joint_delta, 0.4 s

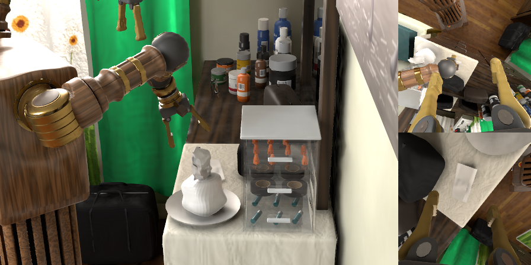R joints 107 -2 54 84 -91 -63 22, 524 3 382, 34 -16 -93, -83 41 -38, 100. L joints 164 6 29 94 -14 -75 31, 417 116 692, 0 1 -100, 0 100 1, 100. Torso joints 506. Camera -400 -1506 1223, 49 76 -43, 84 -55 -3

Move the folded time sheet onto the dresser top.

done
